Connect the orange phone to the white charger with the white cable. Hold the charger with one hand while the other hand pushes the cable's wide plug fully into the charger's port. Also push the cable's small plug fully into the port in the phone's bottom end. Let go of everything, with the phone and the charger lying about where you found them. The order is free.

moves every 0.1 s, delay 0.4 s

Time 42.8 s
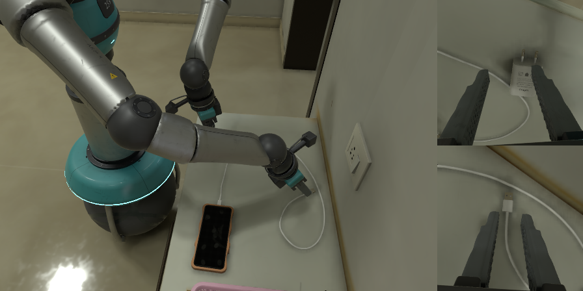C546 R556671374549584525545500411026e468589345 L499669411521598498472508596053e498569464

hold
hold
hold
hold
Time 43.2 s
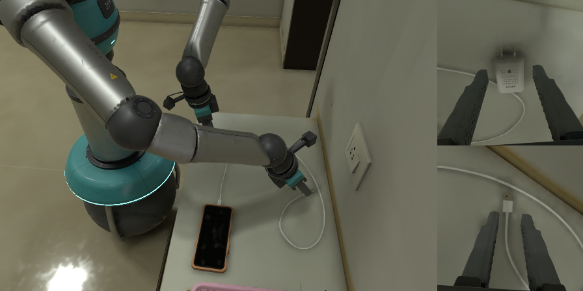C546 R556671374549584525545500410026e468589345 L498669416524597503486500599053e498570466

hold
L499500500
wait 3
R501503501 L502504498
R503508503 L504509497500501500500
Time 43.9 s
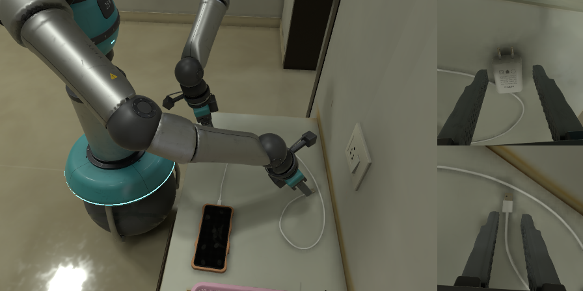C546 R556671374549584525545500410026e468589345 L498669417524597504486500599053e498570466

R507514505500499500500 L505514497e496515500
R509517506 L505517498e495520504
R508516506 L505517500e495518503
R506513504 L504515500
R504508502 L502510500
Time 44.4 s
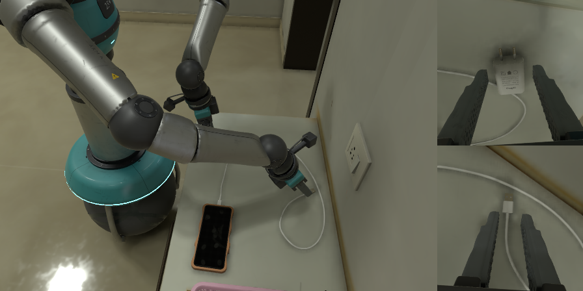C546 R556672375549584525545500411026e469590346 L499671416524597504487500599053e498571465

R502504501 L501506500
R501502500
hold
hold
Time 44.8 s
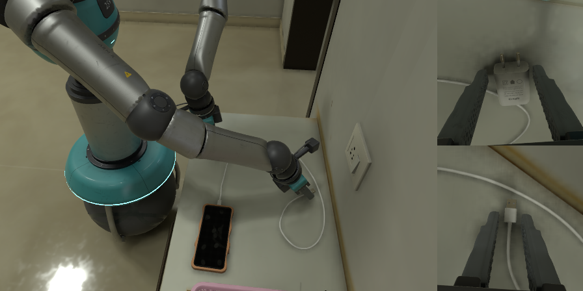C546 R560679377549584525545500411026e473595356 L501678415524597504487500599053e496579466

R500500500500500500474 L500500500500500500460
L500500500500500500460
L500500500500500500460
L500500500499500500460
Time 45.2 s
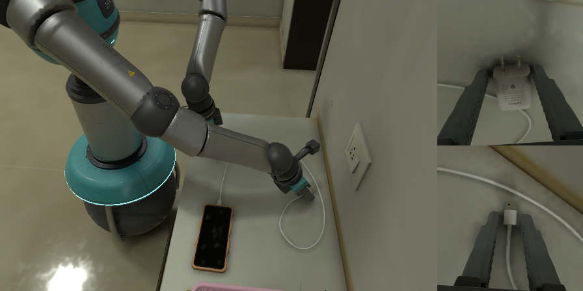C546 R560680377549584525545500411026e473595359 L501679415524597504487500599053e495580466

L500500500500500500490
L500500500500500500490
L500500500500500500490
hold
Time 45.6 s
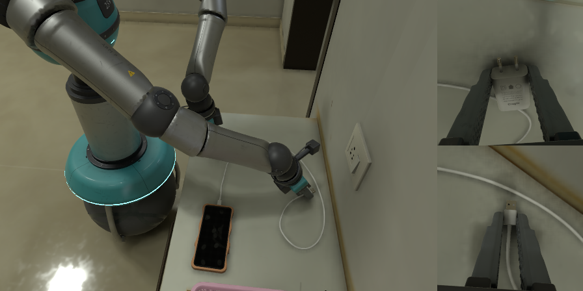C546 R560680377549584525545500411015e473595359 L501679415524597504487500599041e495580466

hold
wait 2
R501493500
R500486501500499500500
R496480501499495501500
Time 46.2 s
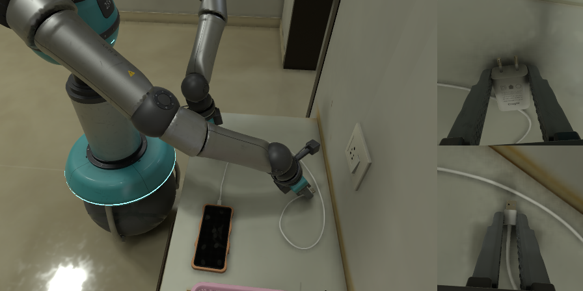C546 R560680377549584525545500411014e473595359 L501679415524597503487500599041e495580466

R491479502498490502500
R488482502498485503500
R485488502498483503500
R485490503499482502500
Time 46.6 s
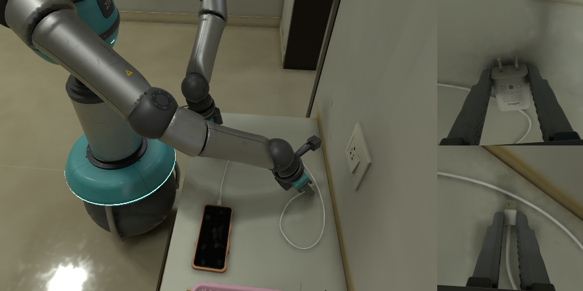C546 R560676378548584526547500412014e473594356 L501679415524597503487500599041e495580466

R485491503499481502500
R485491502500481502500
R485491503500481501500
R485491503501481500500
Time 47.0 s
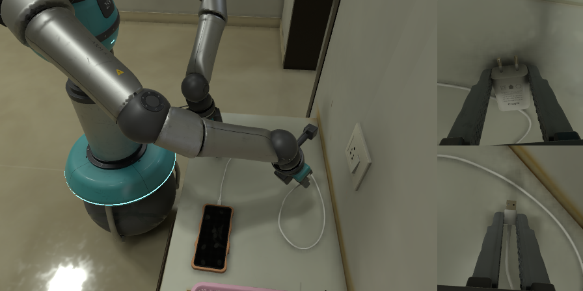C546 R555669378539586532565499424014e471589349 L501679415524597503487500599041e495580466

R485491503501482500500
R485492503501482500500
R485493505500481500500
R486495505500481500500
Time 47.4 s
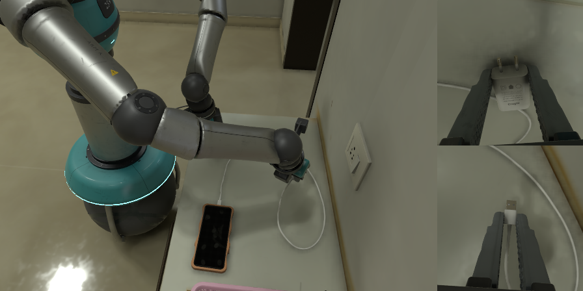C546 R548665380527587542585500447014e470587346 L501679415524597503487500599041e495580466

R487496506500481500500
R487498508499482500500
R487500508499482500500 L500499500
R488502509499481500500 L500494500
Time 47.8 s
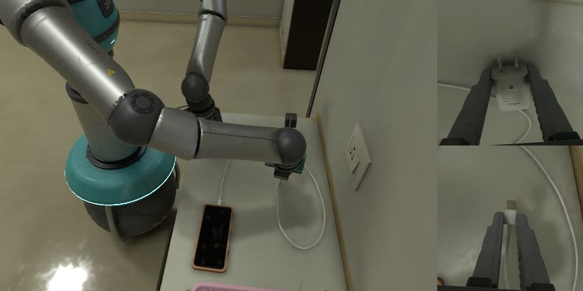C546 R541661381514586549596500472014e470586344 L501679415524597503487500599041e495580466

R488503510498481500500 L500488500500501500500
R489504510498482500500 L500483501500504500500
R489505510498482500500 L500480501500508501500
R489505510498481501500 L499487502500513502500
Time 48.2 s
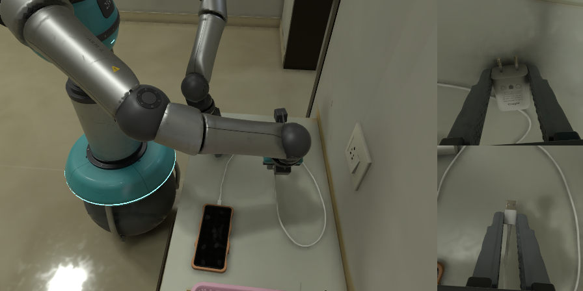C546 R536661384500587550600499500014e472586347 L501679415524597503487500599041e495579466

R490505510499481501500 L499495502500516501500
R490505511500482501500 L499500502500517501500e501498508
R489505511500482501500 L499500502500517501500e500503512
R489505511501482502500 L498500502500517501500
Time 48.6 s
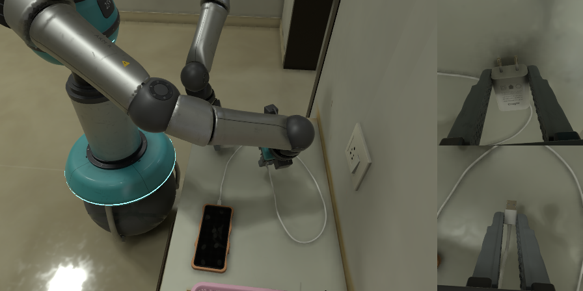C546 R531663389487588546596499529014e475586352 L501672416523597501496500600041e497574468

R489505510502482502500 L498500503500517500500
R490504510502482502500 L499500503499517500500e501498510
R490504510502483502500 L499500502499517500500e500502514
R488505512502486502500 L499500502499517500500
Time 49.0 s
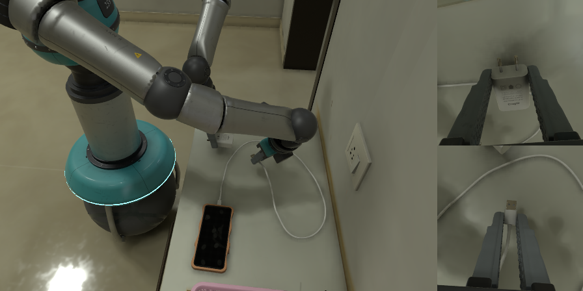C546 R526665394473587540584501554014e480587361 L501671417521598495522500598041e498572472

R485507514502490502500 L498499502500517499500e499502511
R486507513501494501500 L499499502500516499500e498505513
R489505511501498500500 L499500502499514499500
R493503505 L499500501499510499500
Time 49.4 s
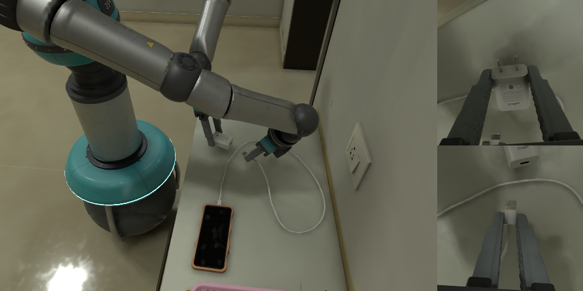C546 R521667399461585535567500574014e484587374 L500671418520597489547501588041e498572477

L500500501500506500500
L500500501500503500500
hold
hold
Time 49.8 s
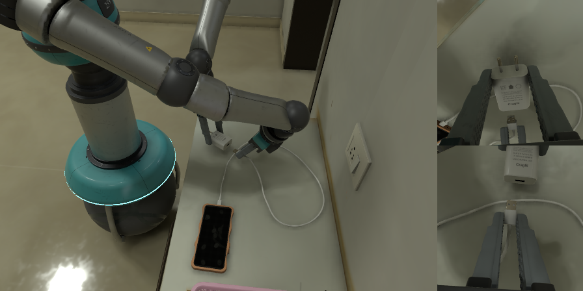C546 R516669403457584533561500579014e482590373 L500671419518597484565500576041e498573481

hold
R498500503
R496500506500499500500
R494500507500498501500
R492499508501498501500
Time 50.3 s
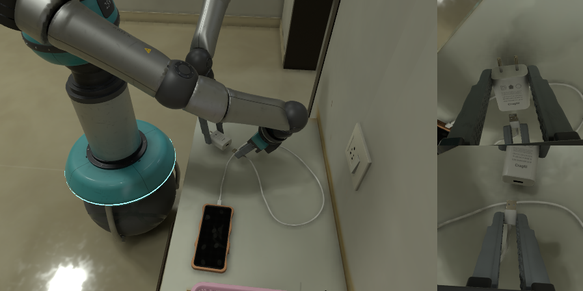C546 R516669404457584534561500579014e482590372 L500671419518597483569500573041e498572482

R492499508501498501500
R494500506
R496500506
R497500504
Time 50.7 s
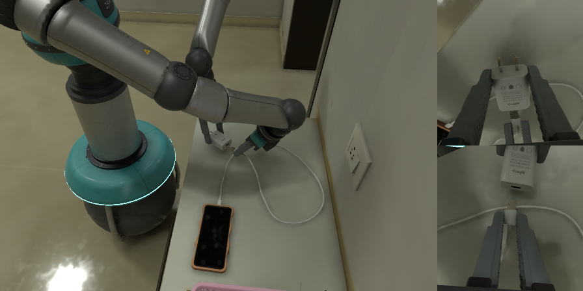C546 R514669406456584533560500580014e481590371 L500671419518597483568500573041e498572482

R498501502
R498502502
R499503501
R499503502
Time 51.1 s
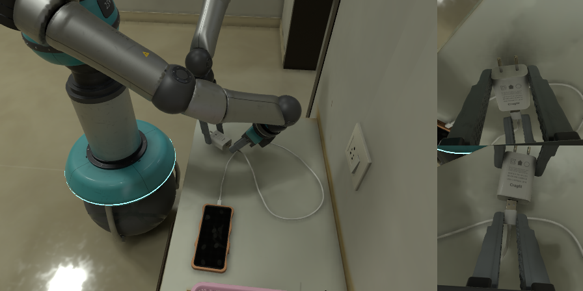C546 R511669409455583533559500581014e480591369 L499671419518597484568500573041e498572482

R500501502
R501500503
R502499504
R502499504500502500500
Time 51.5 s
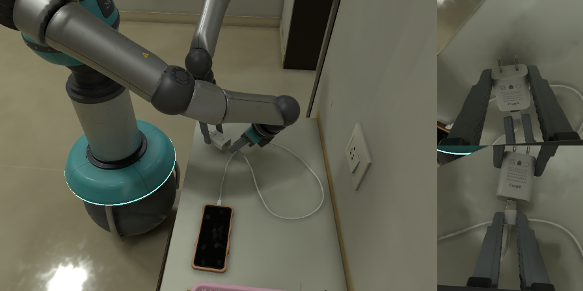C546 R511670409455583533559500581014e480591369 L499671419517597484568500573041e498572482

R501499503501504500500
R500499502501506500500
R498499502501506500500
R497499502501504500500
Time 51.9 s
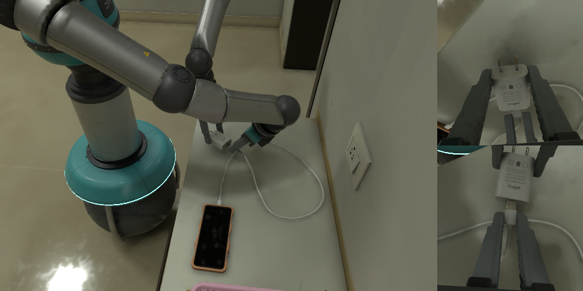C546 R511670410455583532559500581014e481591371 L499671419518597484568500573041e498572482

R496499502
R496500502
hold
hold
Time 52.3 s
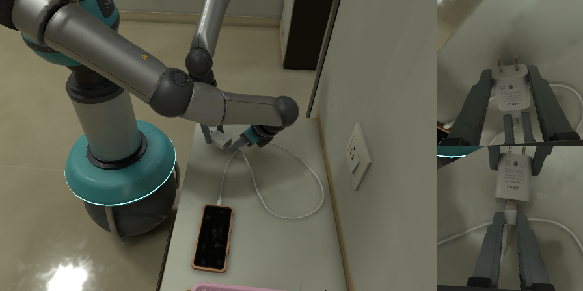C546 R511670410457583535564501577014e479592367 L500671419518597484568500573041e498572482

hold
R496499504499500499500 L504499497
R494499505499499498500 L505500495
R492500507502498501500 L507499494
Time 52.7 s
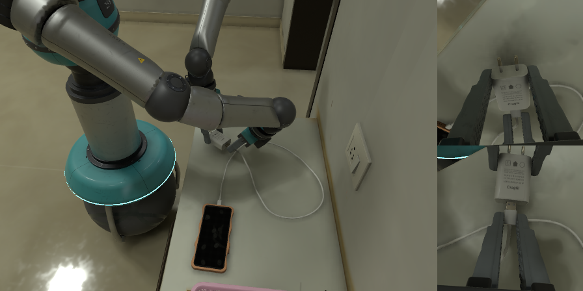C546 R510670409458583536565500576014e478592365 L499671419517597484568500573041e498572482

R490500509504498504500 L508499494
R490499510501500502500 L509499494
R488498512499501500500 L510499493
R488499513502499502500 L511498492
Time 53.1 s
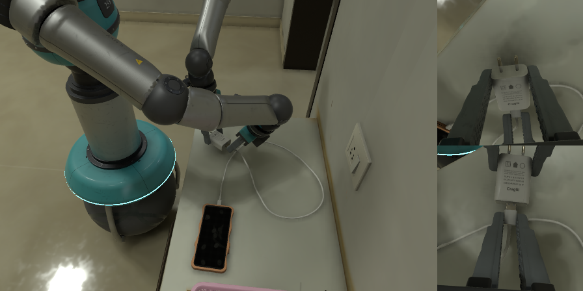C546 R510670409461585534565500576014e478592363 L499671419517597484568500573041e498572481

R488499513506497505500 L512498492
R487499513504498504500 L513498491
R487498514502500501500 L514498491
R487498514504499503500
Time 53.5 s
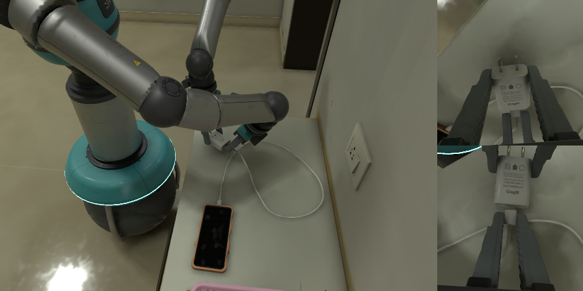C546 R509670410463587532566501575014e477591361 L499672419516598485568500573041e498572481

R487499514506497507500 L513497490
R487500515506497506500
R487499514504499504500 L513497491
R490499511504499504500 L510496493
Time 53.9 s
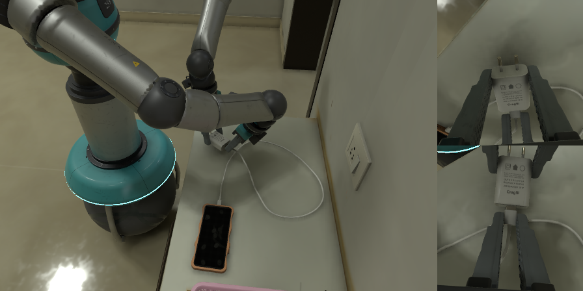C546 R509670410465588531566500575014e477591360 L499672419515598486569500573041e498572480

R493500509505498505500 L507496495
R496501506505498505500 L505497497
R498501503 L503498499
R499501502502500502500 L502498499
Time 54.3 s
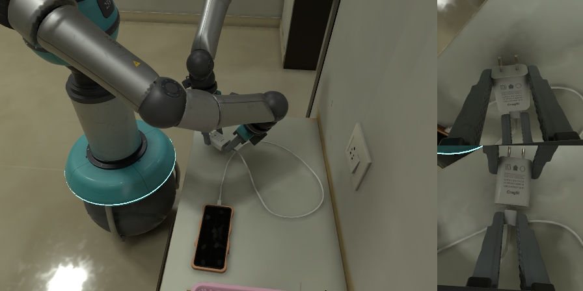C546 R509670410463587532566500575014e477591360 L499672419515598486568500573041e498572480

R499502501 L501498499
R498502501
R497502502 L502498497
L503498497
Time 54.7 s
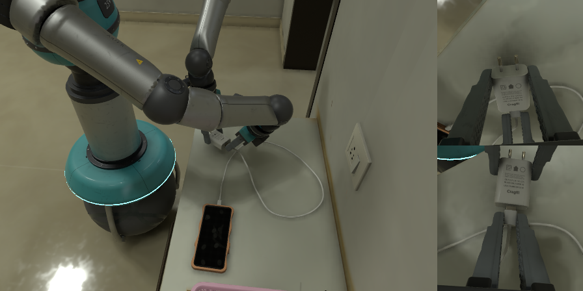C546 R509669410458584536565500576014e478592363 L499672419517597484568500573041e498572482

hold
hold
R496501504501500501500 L503499497
R495501505502499502500 L504501497
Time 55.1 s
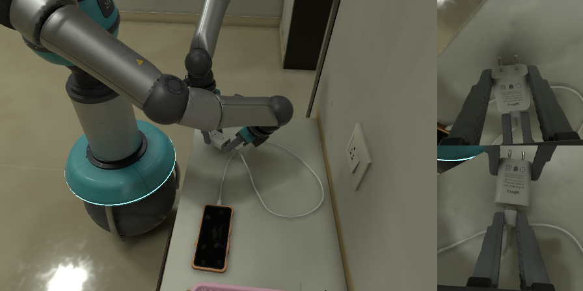C546 R509669410458584536565500576014e478592363 L499672419517597484568500573041e498572482

R493501507503499503500 L505501496498500498500
R492501509503499504500 L506500495
R491500510503500503500 L507499494498500497500
R490499510502500501500 L509499493
R490499511503499503500
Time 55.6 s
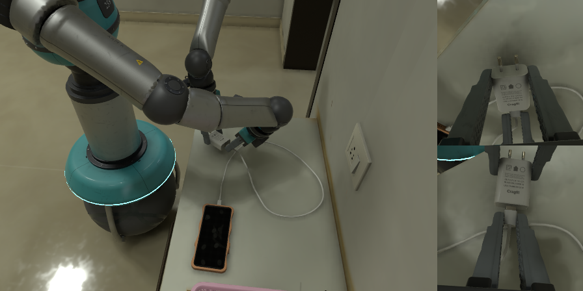C546 R509670410458583536565500576014e478592364 L499672419517597484568500573041e498572482

R491500511505498506500
R491500511504499504500
R491499510501500501500 L510497493
R491499510502499502500
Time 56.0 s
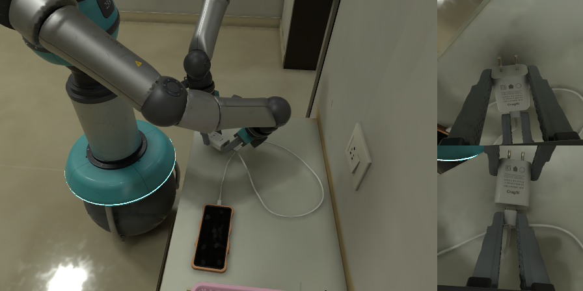C546 R508670410459584536566500576014e477592363 L498673419517597484568500573041e498573482

R491500511505498504500
hold
R492499510503499503500
R494498508502499502500 L508496494498500498500
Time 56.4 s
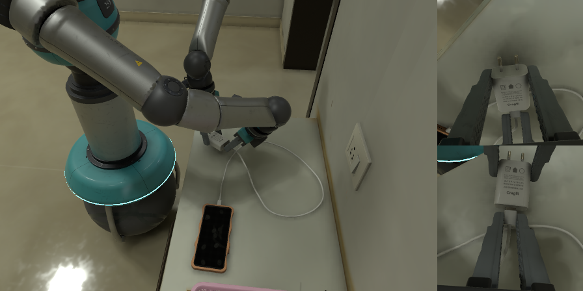C546 R508670410459584536566500575014e477592363 L498673419517597484568500573041e498573482

R496498506501499501500 L506496496499500499500
R497498504501499500500 L504497498500500500500
R499499503500499499500 L502498499
R500499502 L501498500500500500500
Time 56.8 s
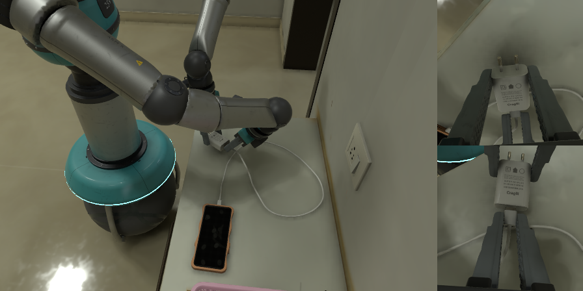C546 R508670410458583536565500576014e477593364 L498673419517597484568500573041e498573482

R500499501
hold
R499501501 L502500499
hold
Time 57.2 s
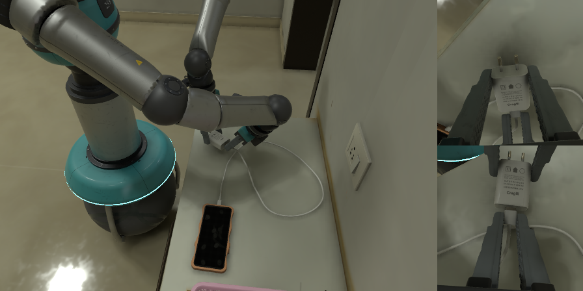C546 R509669411458584535565500576014e477592363 L498672420517597485568500573041e498573482

R498501502 L501500499
R498500502
hold
hold
R497501503501500501500 L503500498499500499500
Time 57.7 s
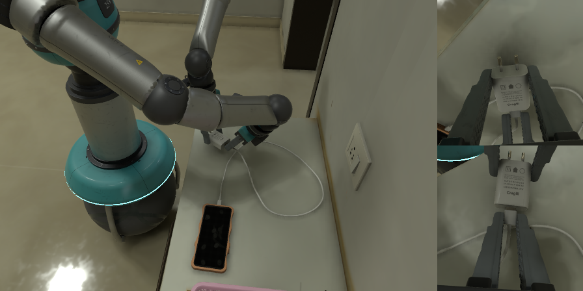C546 R509669411459584535565500576014e478592363 L499672420517597485568500573041e498572482

R495502505502500502500 L504500497
R493502507 L505500496498500498500
R492501508502501502500 L506499495
R491501509 L507499494
R491501510 L509498493498500497500
R491500510
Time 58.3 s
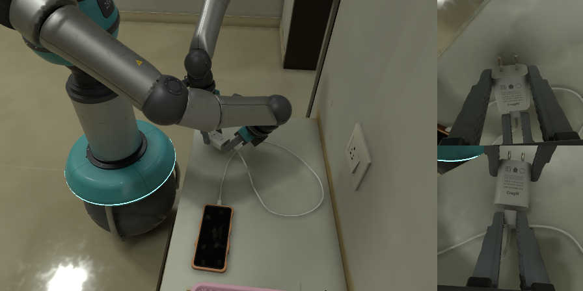C546 R508670411458584536565500576014e477592363 L498672420517597485568500573041e498573482

hold
hold
R490500511504498504500 L510497492
R490500512505498505500 L511497492
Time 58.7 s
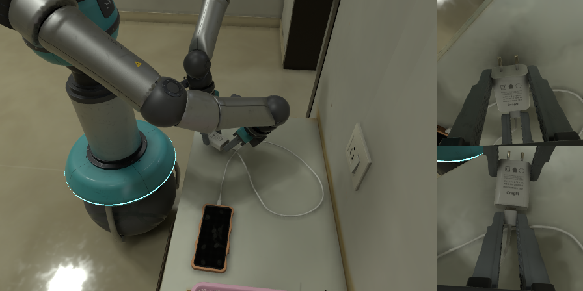C546 R508670411459584536566500575014e477592362 L498673420517597485568500573041e498573482

R489500513504499503500 L512497491497500497500
R488499513502500502500 L512496491
R487499514504499504500 L512496490
R488500514506497506500
